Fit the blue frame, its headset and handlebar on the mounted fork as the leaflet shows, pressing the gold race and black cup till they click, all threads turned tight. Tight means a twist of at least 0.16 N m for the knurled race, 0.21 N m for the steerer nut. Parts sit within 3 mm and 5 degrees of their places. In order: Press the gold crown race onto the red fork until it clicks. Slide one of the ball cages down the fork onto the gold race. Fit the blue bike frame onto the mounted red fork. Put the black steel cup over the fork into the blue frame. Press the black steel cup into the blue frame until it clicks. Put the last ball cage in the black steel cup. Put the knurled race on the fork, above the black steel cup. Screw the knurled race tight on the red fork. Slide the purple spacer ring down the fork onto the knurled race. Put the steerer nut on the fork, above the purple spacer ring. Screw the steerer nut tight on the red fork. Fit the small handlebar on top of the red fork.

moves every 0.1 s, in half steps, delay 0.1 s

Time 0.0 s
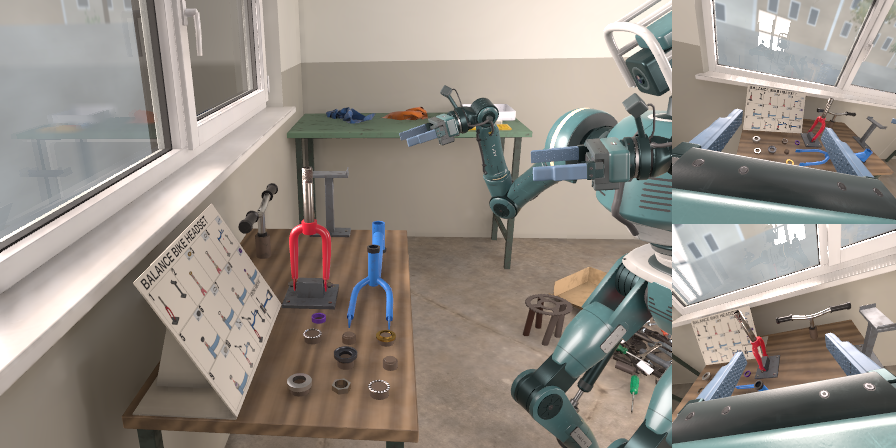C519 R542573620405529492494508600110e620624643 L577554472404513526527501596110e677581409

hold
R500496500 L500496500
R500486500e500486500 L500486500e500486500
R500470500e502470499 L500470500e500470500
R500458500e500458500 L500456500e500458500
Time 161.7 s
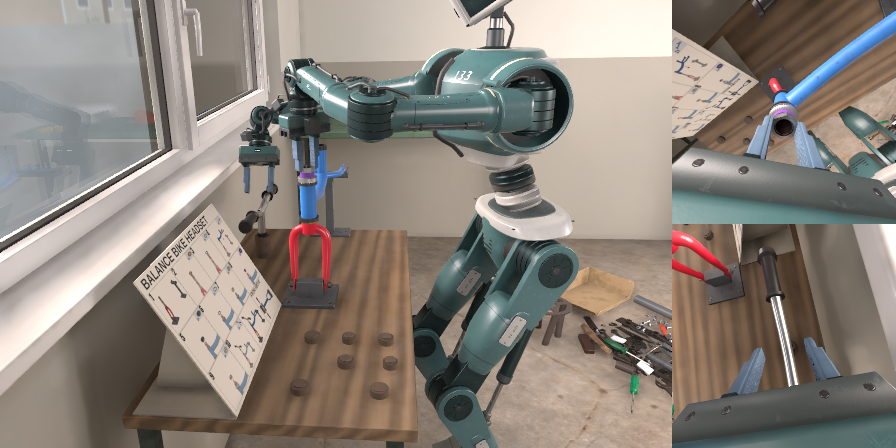C519 R440612638497588453400500508056e513551685 L480580575500600499581500558031e516539509

L500500500500500500500
hold
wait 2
L502500499500500500514
hold
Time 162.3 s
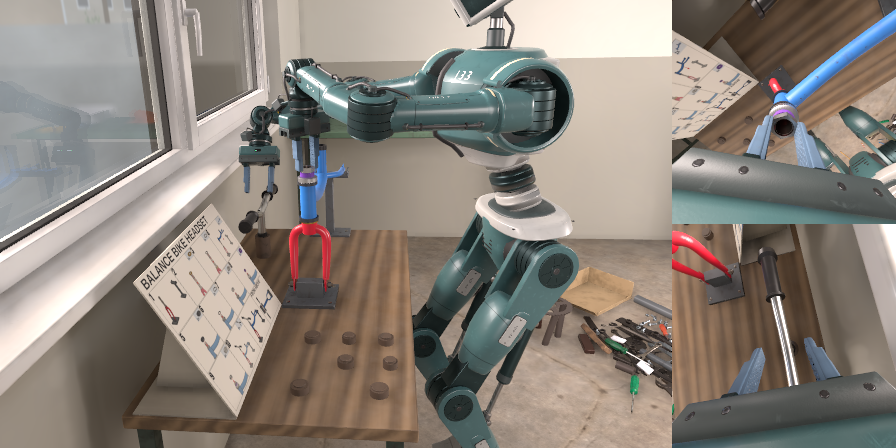C519 R440612638497588454400500508056e513551685 L480580575500600499581500558033e516539509

hold
hold
L498500501500498500500
L500500500501474497500
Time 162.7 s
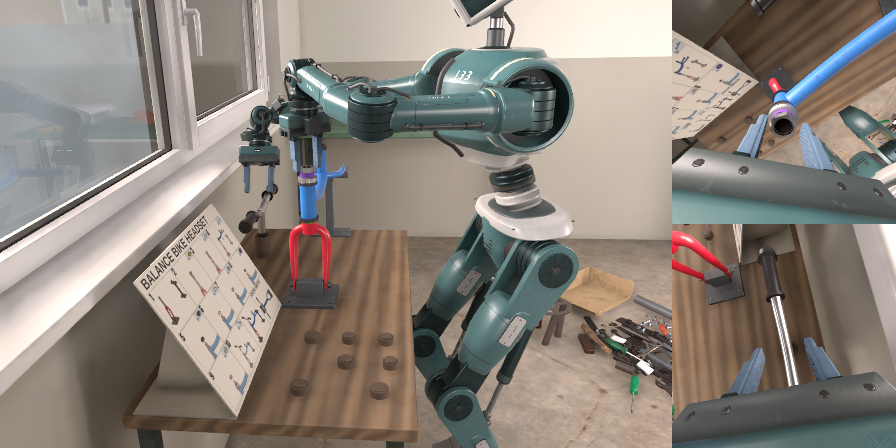C519 R440612638497588454400500508056e513551685 L481580575500600499581500558045e516539509

L502502499501442497500
L501502497499414498500
L502500499497396497500
L500500500497386497500
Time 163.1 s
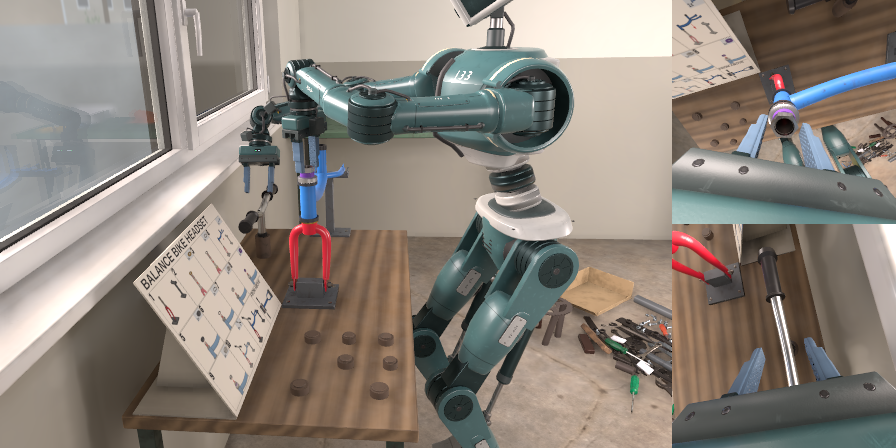C519 R440612638497588454400500508056e513551685 L481581574501600500546500589045e516540509

L501500502499384496500e498496501
L500500500499384496500
L500500500497384497500
L500500500497386497500
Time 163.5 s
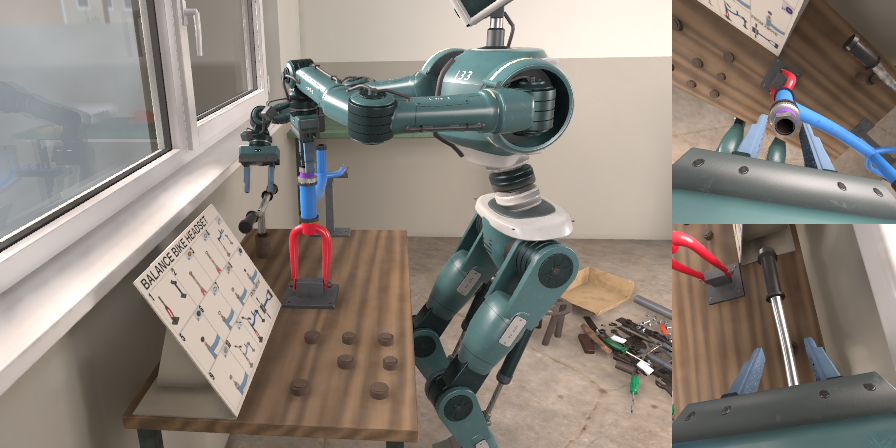C519 R440612638497588454400500508056e513551685 L481581575502600500465500594045e516540509

L500500500497384499500
L500500500497384499500
L500502500499384496500e499496498
L500500500499386496500
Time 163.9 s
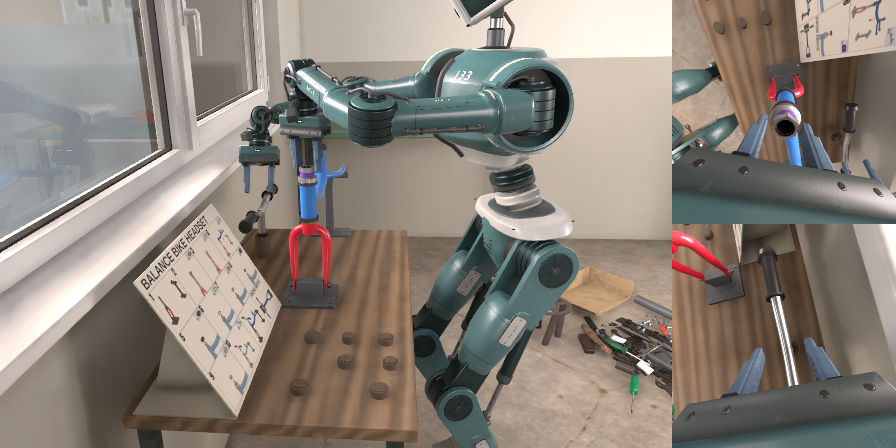C519 R440612638497588454400500508056e513551685 L481581575501600501407501536045e516541509

L500500500497384497500
L500500500497384497500
L500500500499386496500
L500500500499384496500
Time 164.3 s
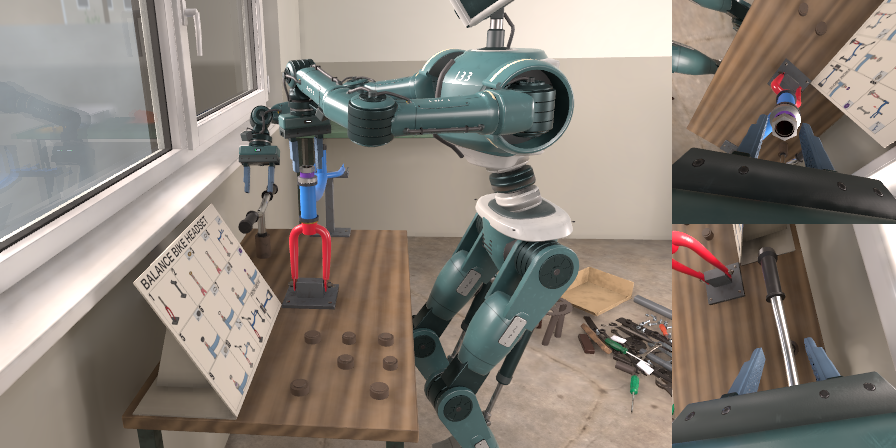C519 R440612638497588454400500508056e513551685 L481581575501600501411501454045e516541509

L500500500497384497500
L500500500497384497500e500496500
L500500500497384497500
L500500500497386497500
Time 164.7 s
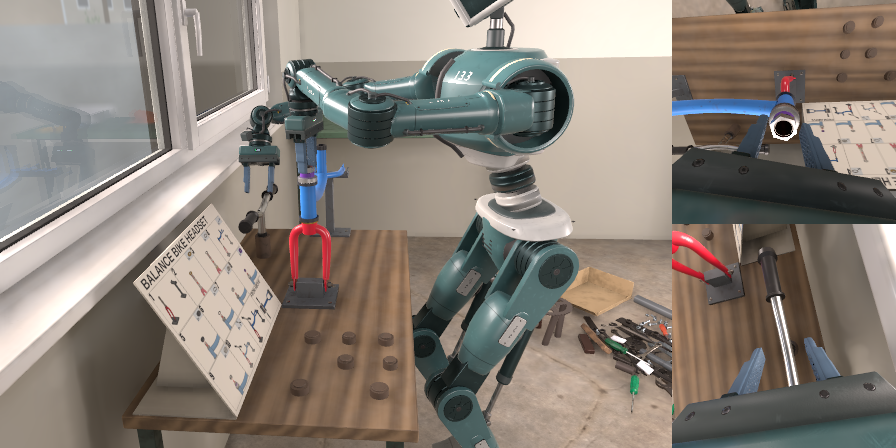C519 R440612638497588454400500508056e513551685 L481581575501600501476501403045e516541509

L500500500499384496500
L500500500499384498500
L500500500497386497500
L500500500497398497500e500498500
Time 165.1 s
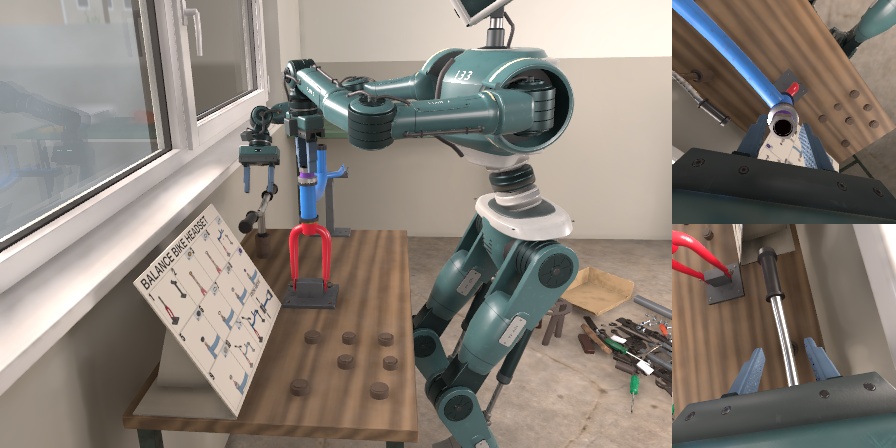C519 R440612638497588454400500508056e513551685 L481581575500600501556500417045e516542509

L500500500499412498500
L499500498499442498500
hold
L501500502500496500500
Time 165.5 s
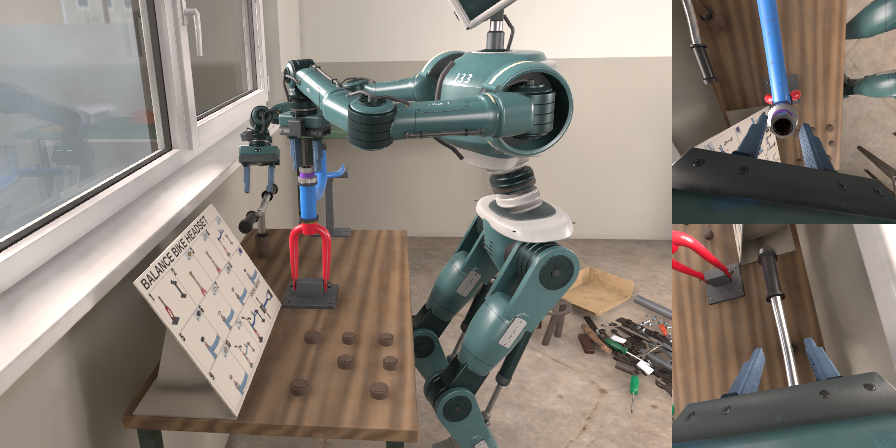C519 R440612638497589454400500508056e513552685 L481581574501600500591499458045e516542509

hold
L500500500500500500460
L500500500500500500460
L500500500500500500460
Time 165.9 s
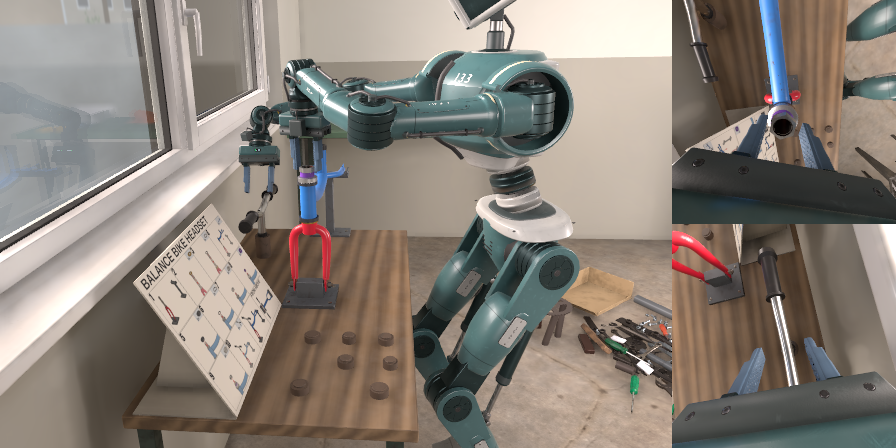C519 R440612638497588454400500508056e513552685 L481581575501600500591499458041e516542509

L500500500500502500464
hold
hold
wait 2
L504500499500532500500
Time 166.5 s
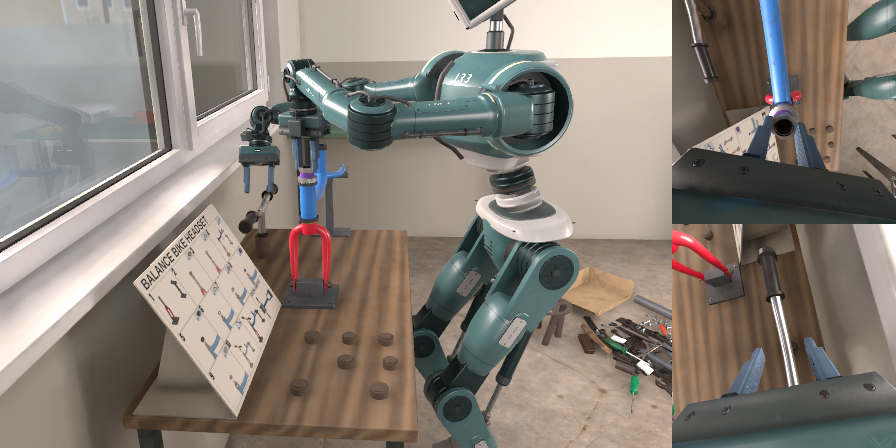C519 R440612638497588454400500508056e513552685 L480581575501600501591500458031e516542509

L504500499501568502500
L504500499501594502500
L504500499501608502500
L504500499503616503500e500494496
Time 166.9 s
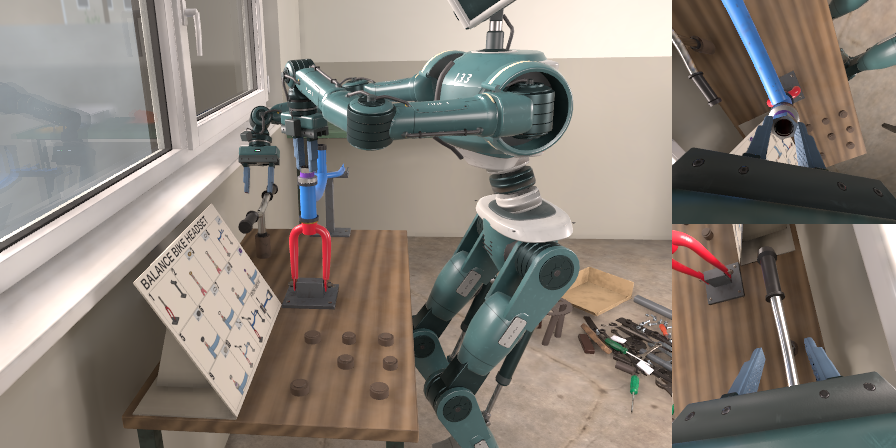C519 R440612638497588454400501508056e513552685 L480581575501600500567499426031e516542510

L504500499503618503500
L504500499503616503500
L504500499503618503500
L504500499503618501500e500496496
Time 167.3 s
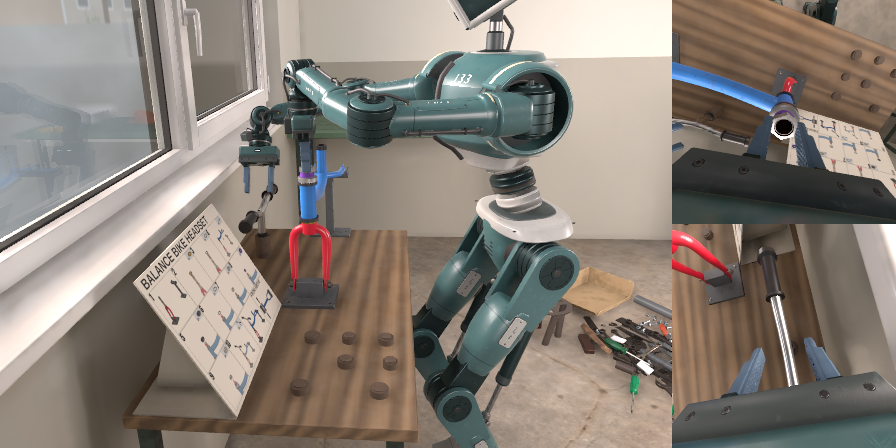C519 R440612638497588454400501508056e513552685 L480581575501600499489499401031e516541510

L503500497503616501500
L503500497503616501500
L503500497503618501500
L504500499503618501500e499496496
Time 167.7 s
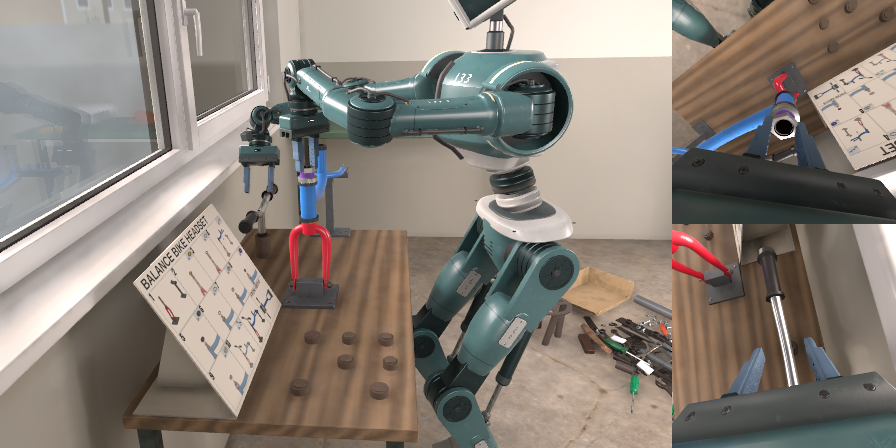C519 R440612638497588453400500508056e513552685 L480581575500600499419499442031e516541510

L504500499503616501500
L502500499503618501500
L502500499503618501500
L502500499503618503500e500496494
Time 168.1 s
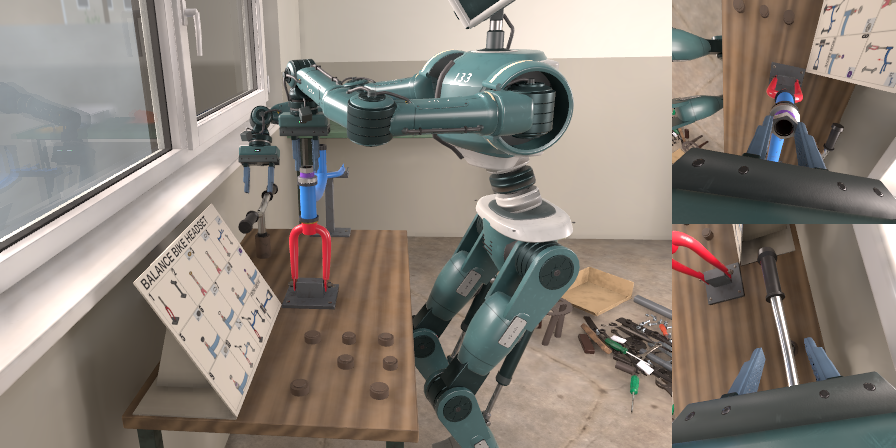C519 R440612638497588454400500508056e513551685 L480581575500600499402500522031e516541510

L504500499503616503500
L504500499503616503500
L502500499503618501500
L502498499503618501500
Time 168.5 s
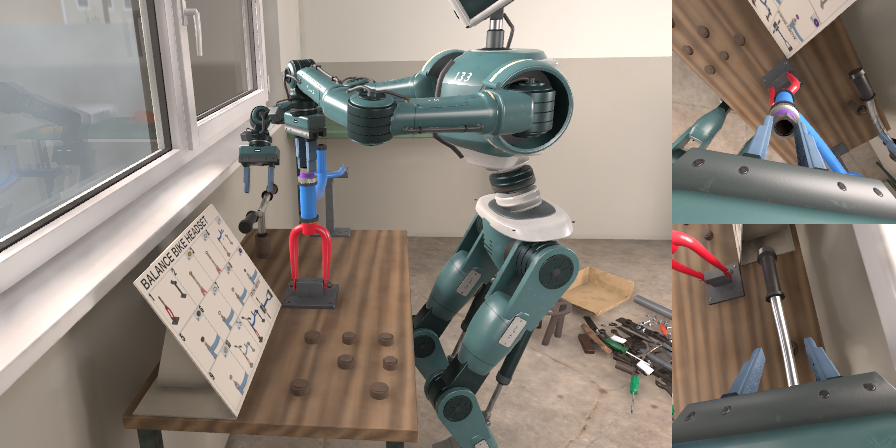C519 R440612638497588453400500508056e513551685 L480581575500600499451501587031e516540509

Re501500502 L502498499504618500500e502496493
L504498499504616500500
L504498499505614502500
L504498499504604500500
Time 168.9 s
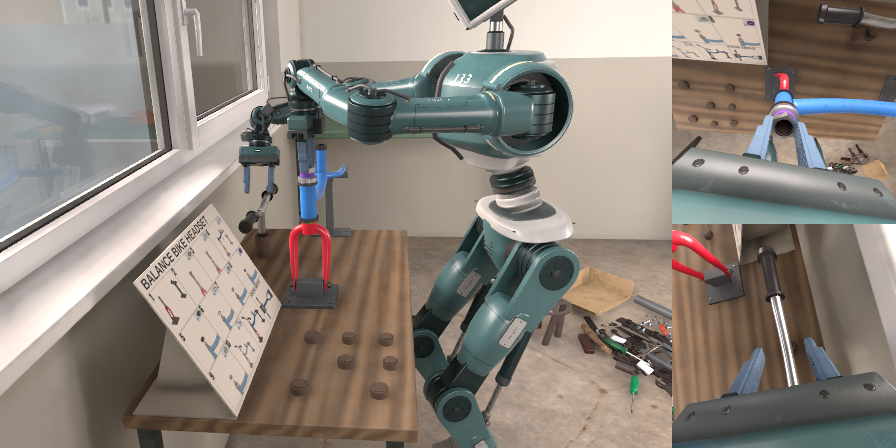C519 R440612638497588454400500508056e513551685 L480581575500600498533502594031e516540510

L504498499504586500500e499496498
L502498499502552499500
L504498499502520499500
hold
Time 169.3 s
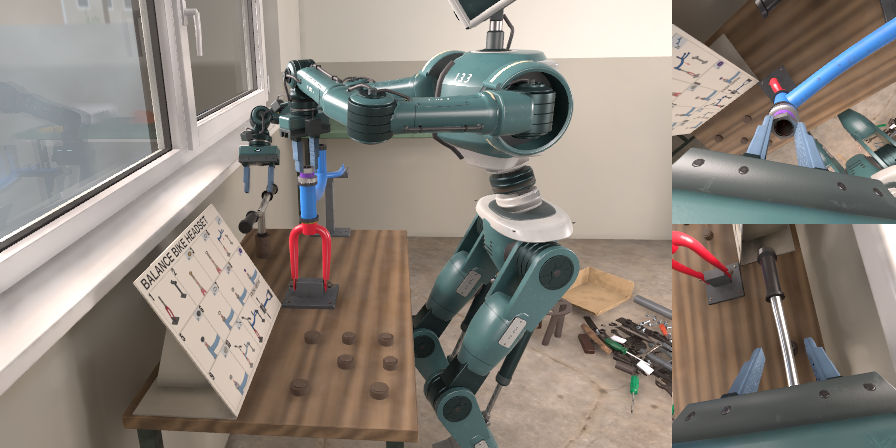C519 R440612638497588454400500508056e513551685 L480581575500600499580501560031e516539509

hold
L502500499500500500500
hold
hold
hold
L500500500
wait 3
L500500500500500500514
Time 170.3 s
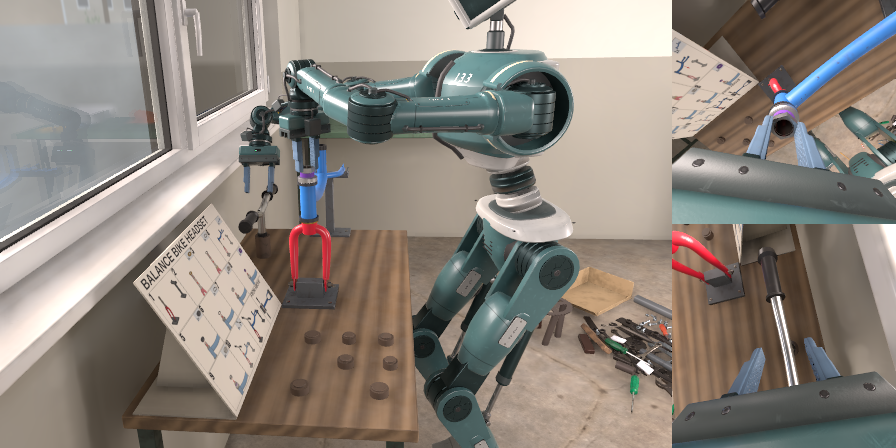C519 R440612638497588454400500508056e513551685 L480581575500600499581501559031e516539509

hold
hold
hold
hold
L502500499502480499500
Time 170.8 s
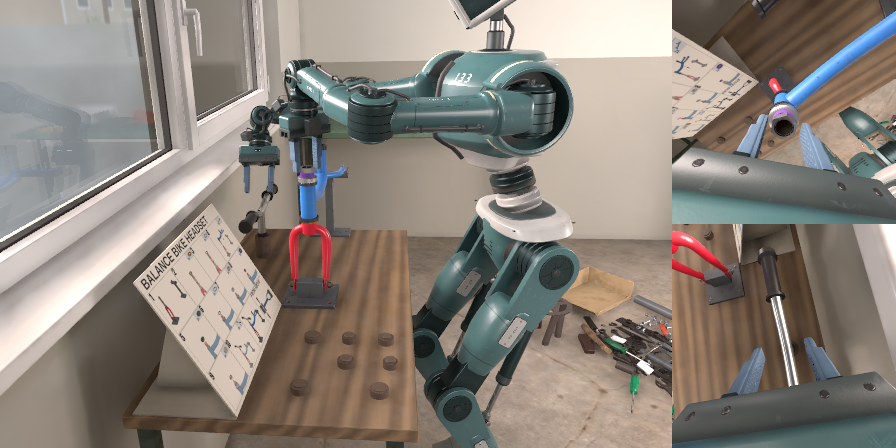C519 R440612638497588454400500508056e513551685 L480581575500600499581501559045e516539509

L502498499501448497500
L502498499499418498500
L502498499499398496500
L500500500499388496500
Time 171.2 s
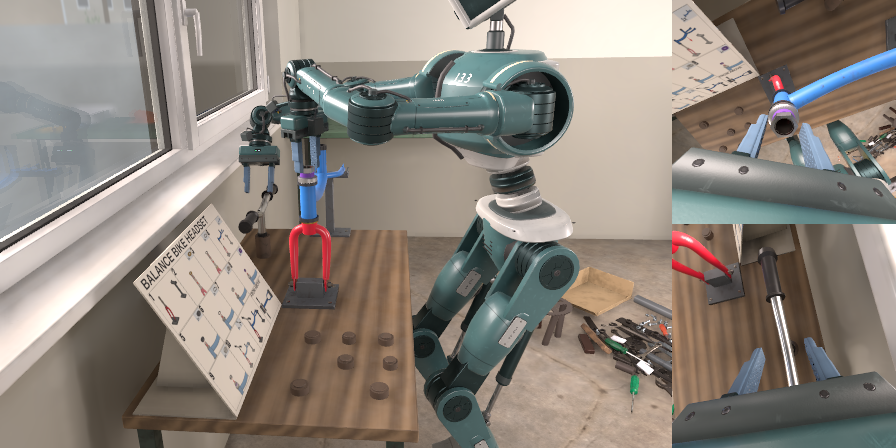C519 R440612638497588454400500508056e513551685 L481581575500600500557500582045e516540509

L500500500499384496500e498498501
L500500500497386497500
L500500500497384499500
L500500500499384498500
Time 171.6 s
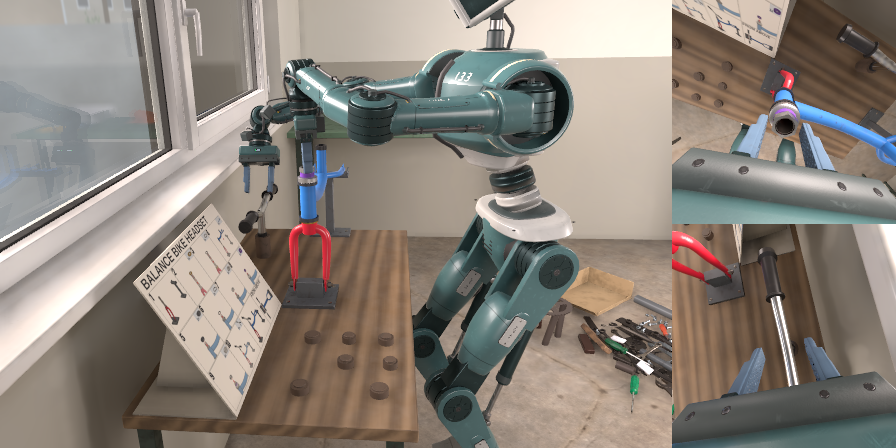C519 R440612638497588454400500508056e513551685 L481580575501600500478500597045e516540509

L500498500499384496500e499498498
L500500500499384496500
L501500502499386496500
L500500500499386496500
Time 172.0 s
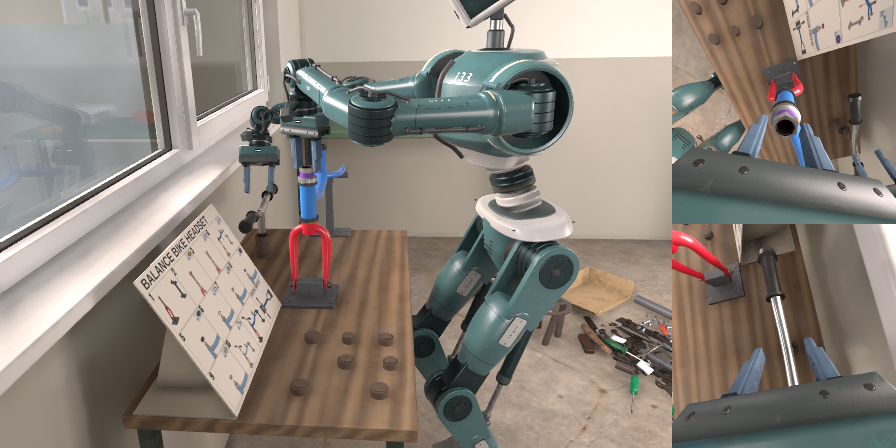C519 R440612638497588454400500508056e513551685 L481580575501600501412500548045e516540509

L500500500497384497500e499498498
L500500500497384497500
L500498500499384496500
L500498500499384496500
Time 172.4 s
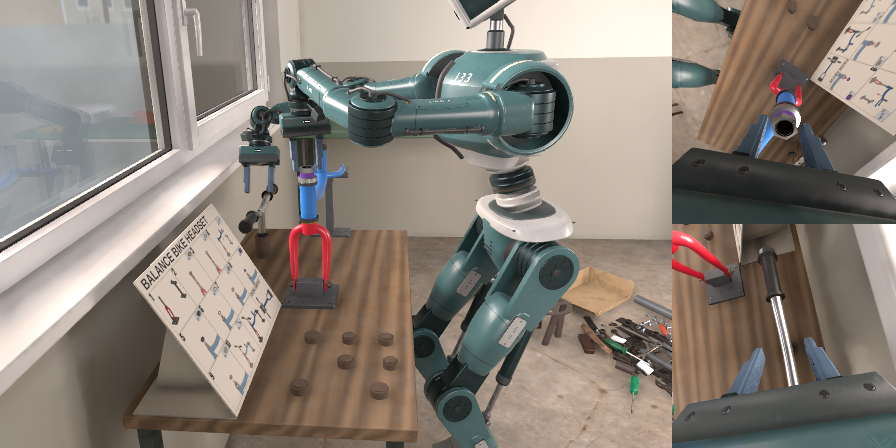C519 R440612638497588454400500508056e513551685 L481580575500600501406501466045e516541509

L500500500499384496500e499498498
L500500500497384497500
L500500500497384497500
L500500500499384498500
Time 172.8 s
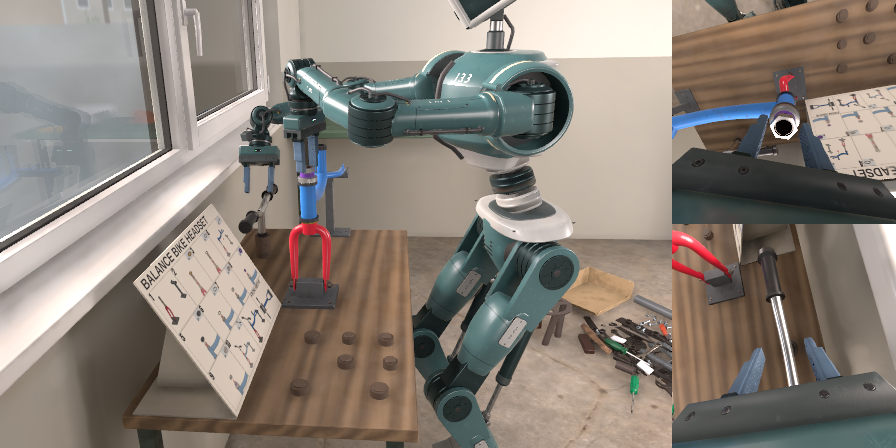C519 R440612638497588454400500508056e513551685 L481580575500600501462501407045e516541509

L500500500499386498500
L500498500499386496500e500500500
L500500500499384496500
L500500500499392496500
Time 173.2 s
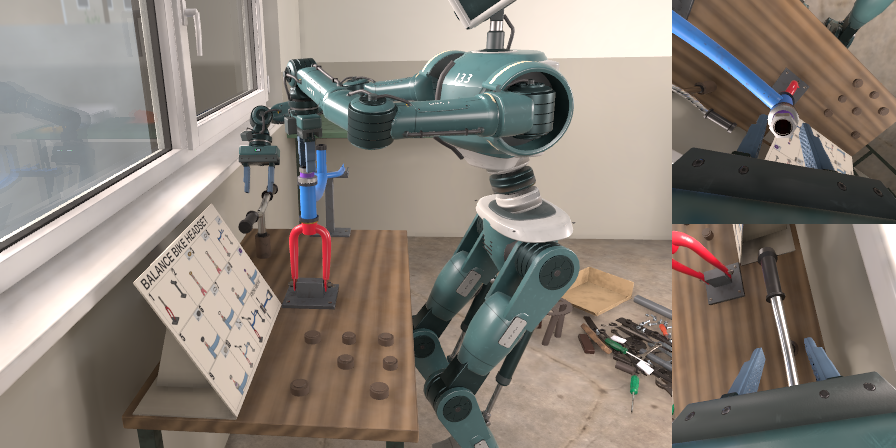C519 R440612638497588454400500508056e513551685 L481580575500600501544501410045e516542509

L500500500499406496500
L500500500499436498500
L500500500500472500500
L500500500500494500500
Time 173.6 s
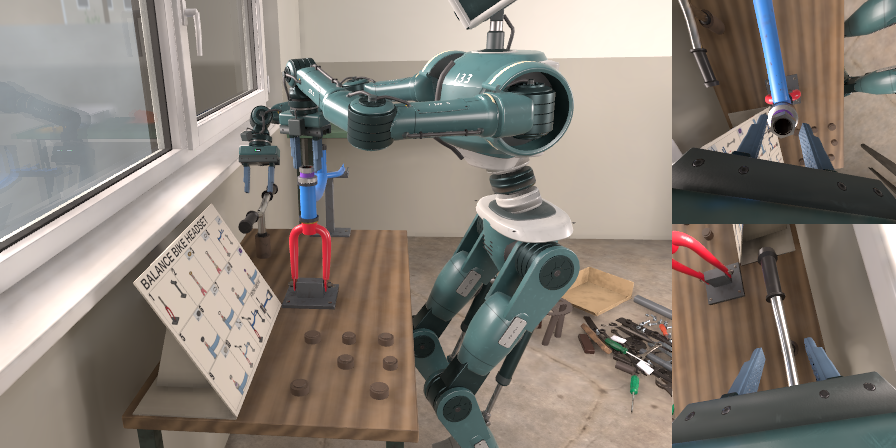C519 R440612638497588454400500508056e513551685 L481580575501600501590500456045e516542509

hold
L500500500500500500460
L500500500500500500460
L500500500500500500460
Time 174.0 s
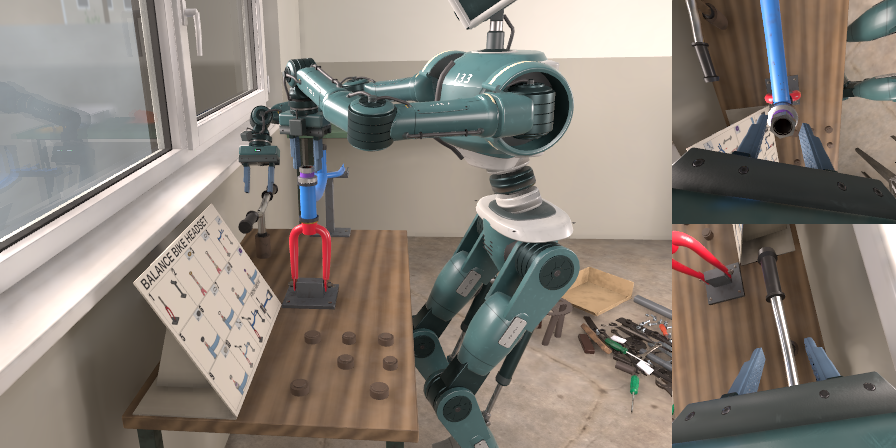C519 R440612638497588454400500508056e513551685 L481580575500600501591500459042e516543509

L502500499500500500467
hold
hold
L502500499500532500500e499490498
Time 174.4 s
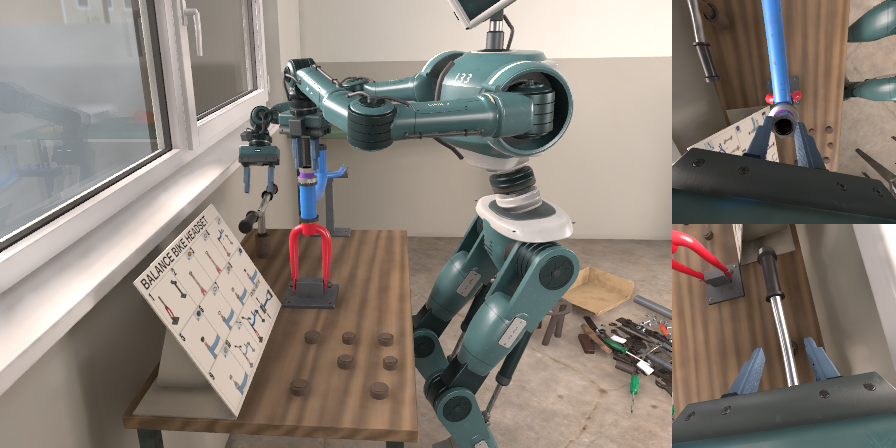C519 R440612638497588454400500508056e513551685 L480580575500600501591500459031e516543509

L502500499500566500500
L502500499501592502500
L504500499501604502500
L504500499501612504500
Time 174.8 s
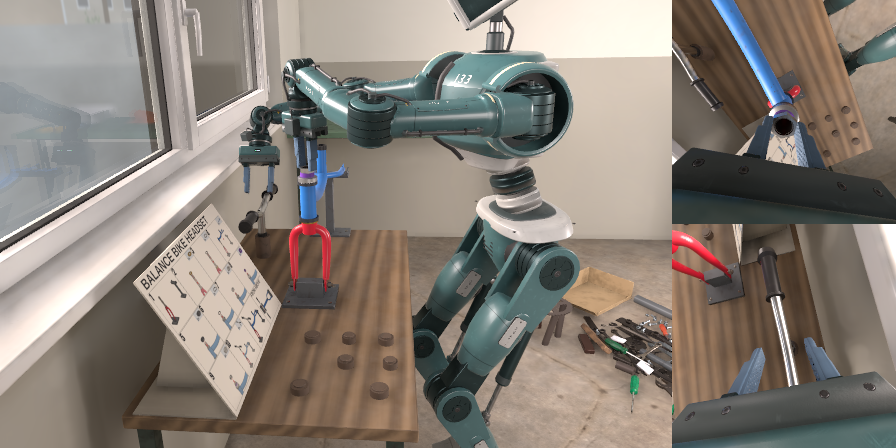C519 R440612638497588454400500508056e513551685 L480580575501600500561499421031e516541509

L504500499503614503500e499494496
L504500499503612501500
L504500499503614501500
L504500499503614501500
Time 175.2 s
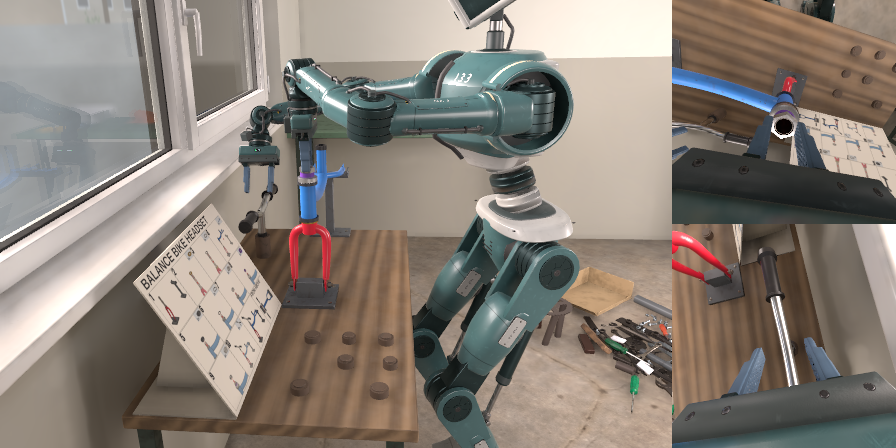C519 R440612638497588453400500508056e513551685 L480580575500600499485499401031e516540510

L504500499503614501500
L504500499503612501500e499496498
L504500499503612501500
L502500499503614501500
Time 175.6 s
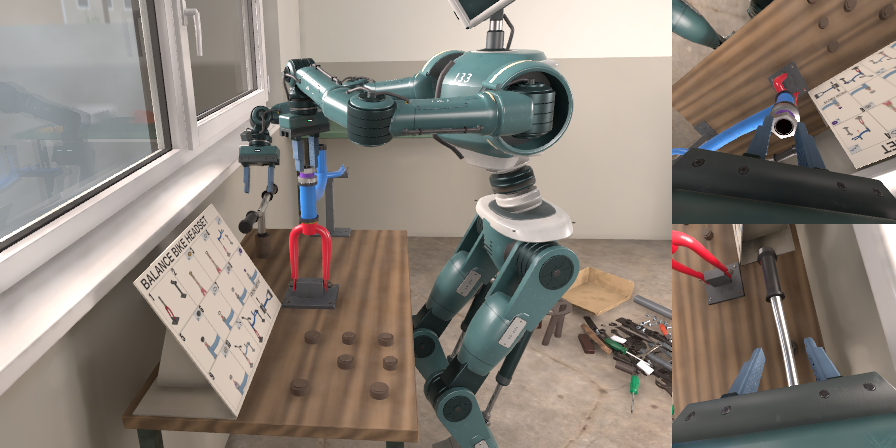C519 R440612638497588454400500508056e513551685 L480580575500600499418500443031e516541510

L502500499503614501500
L502500499503614501500e500496496
L504500499503612501500
L504500499503612503500
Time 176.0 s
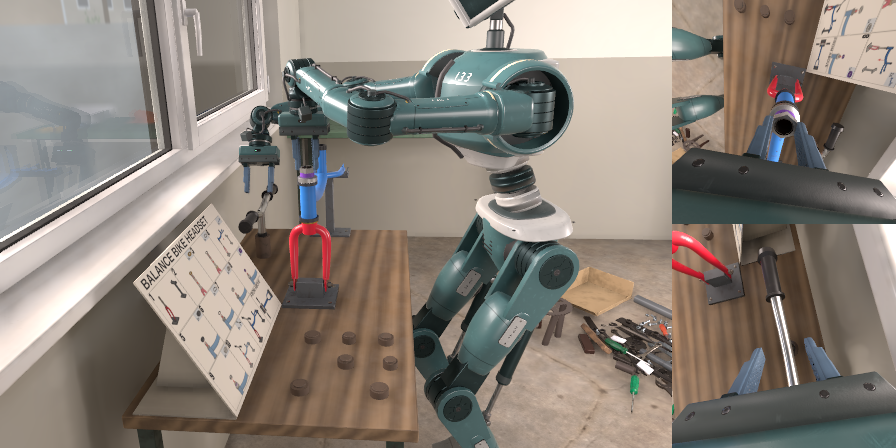C519 R440612638497588454400500508056e513551685 L480580575500600499402501521031e516540510

L502500499503612503500
Re501500502 L502500499503614503500e500496496
L502500499503614503500
L504500499503614503500
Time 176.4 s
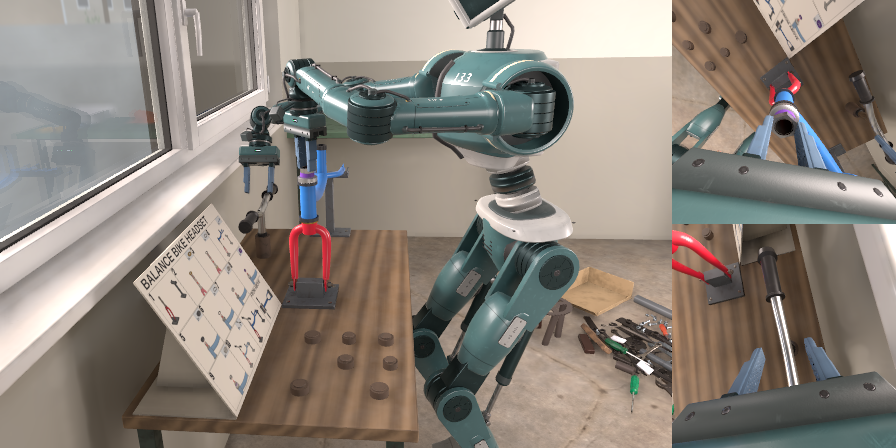C519 R440612638497588453400500508056e513551685 L480580575500600499448501585031e516540510

L504500499503610501500
L504500499503600501500
L504500499503586501500e500498496
Re500502500 L504500499503568501500
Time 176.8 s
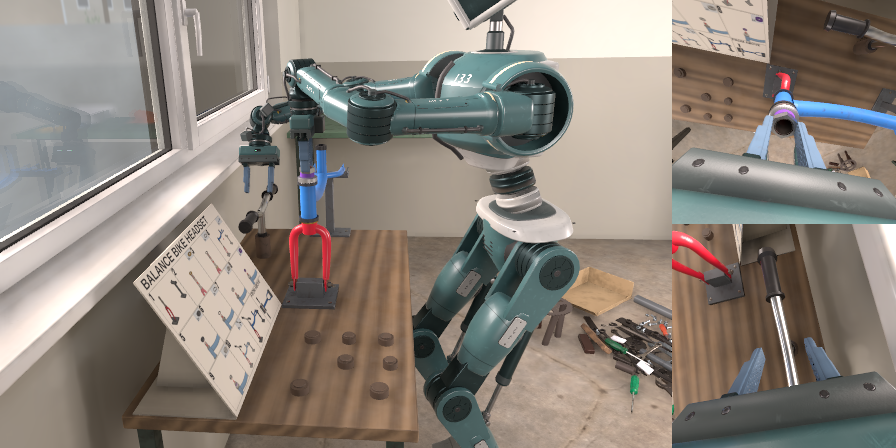C519 R440612638497588453400500508056e513551685 L480580575500600499519501598031e516540510

L504500499502552499500
L504500499502538499500
L504500499502528499500e499496498
hold
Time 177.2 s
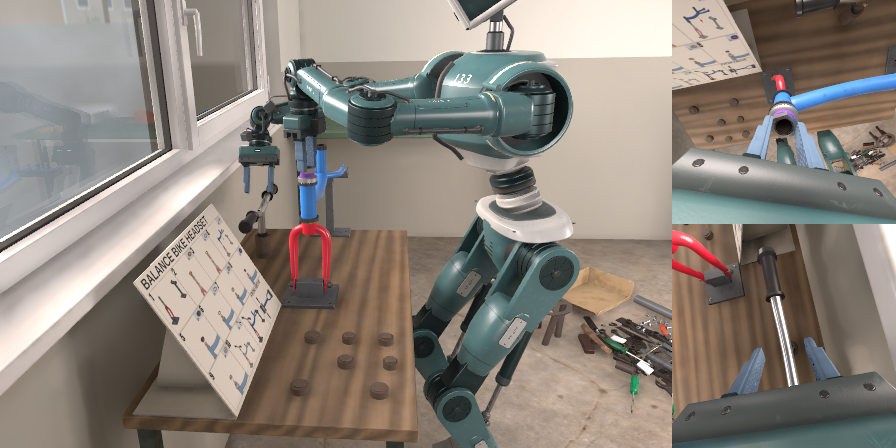C519 R440612638497588454400500508056e513551685 L480580575499600500549501587031e516540509

L504500499499508498500
hold
hold
L504500499499504498517
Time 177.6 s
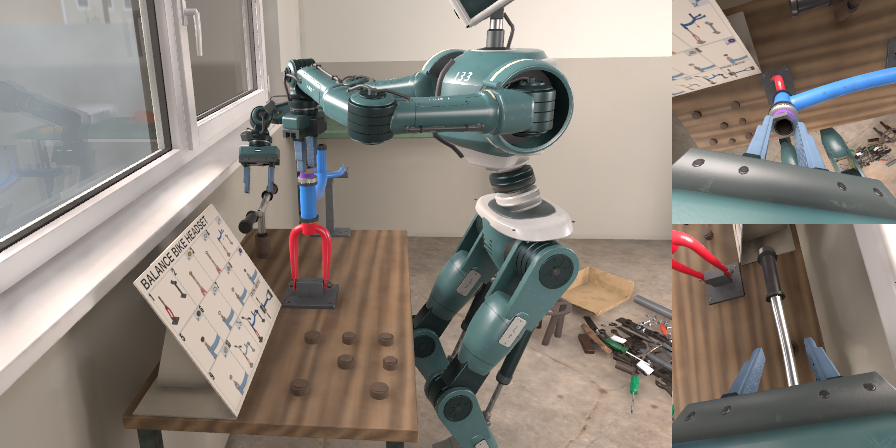C519 R440612638497588454400501508056e513550685 L480580575499600500552501585031e516540509

hold
hold
hold
hold
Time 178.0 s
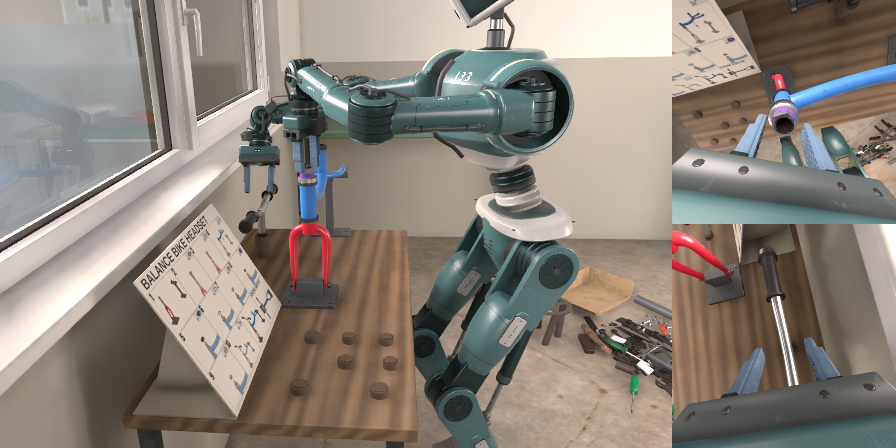C519 R440612638497588454400500508056e513550685 L481580575500600499553501584048e516540509

hold
R501518497 L498490501505502507500
R500540496 L496478501510504513500
R502560493 L494462502514506520500
R502568493 L494454502519508527500
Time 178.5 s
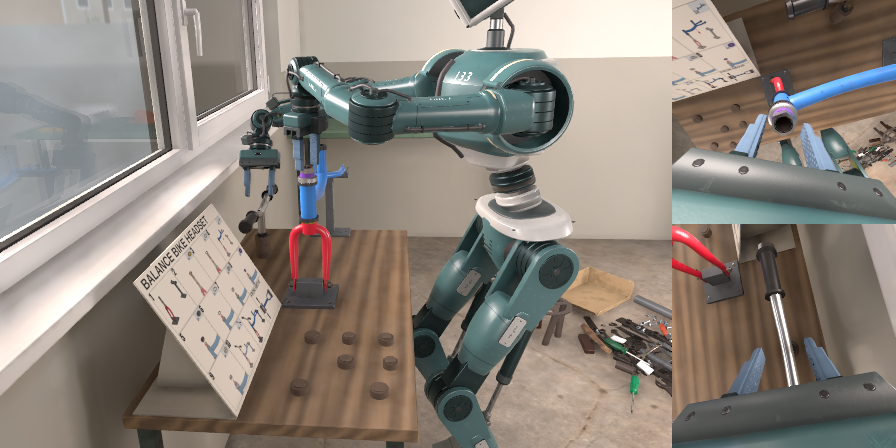C519 R440616637497588454400500508056e513552684 L481578575496600503555500584048e516539507

R500564496 L497456499521508531500
R501552497 L503464492521508531500
R500538500 L512474482522510530500
R500526500 L520484475524510529500
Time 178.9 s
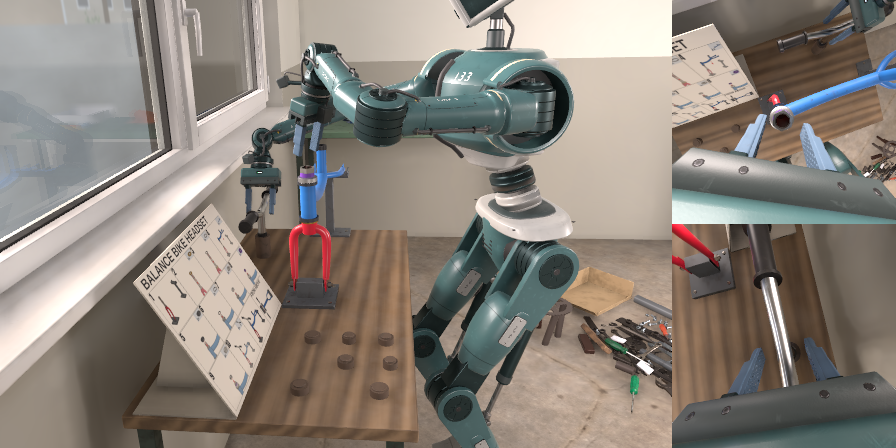C519 R440629636497588453400501508056e512558681 L480569575476595518560501580048e519538497

R500512500 L525490471524510529500
R500504500 L528494468524508527500e554528419
L530496467524508527500
L532496466525510527500
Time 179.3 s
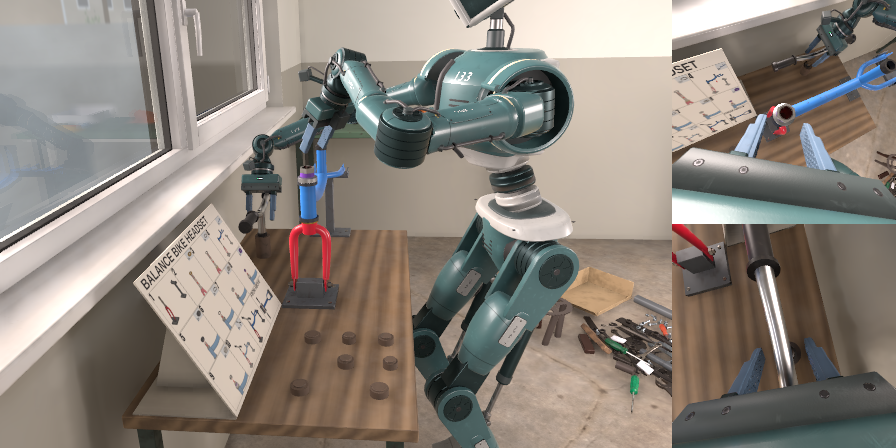C519 R440632636497588453400500508056e512560680 L485567569458583536566500575048e529544480

L532496466525510527500
L530494467525508527500
L526496473523508521500
L523496476520508518500
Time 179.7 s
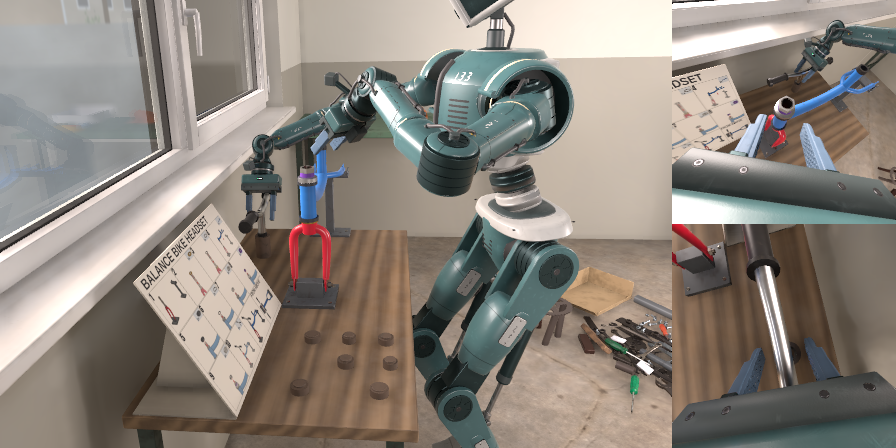C519 R440632636497588453400500508056e512560680 L492566562446565554571500571048e546552464

L515496483514506514500
L511498489507502508500
L505500496503500503500
hold
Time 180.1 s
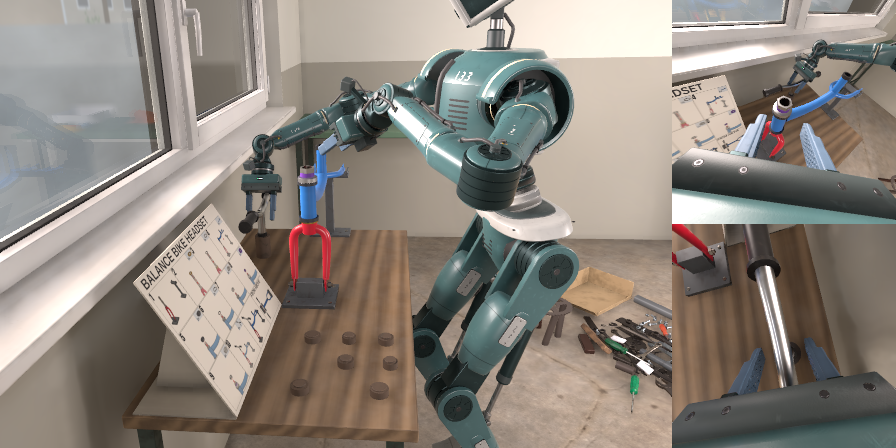C519 R440632636497588453400500508056e512560680 L496565558443553562574500567048e558555457

hold
hold
R500500500500500500460
R500500500500500500460
R500500500500500500460
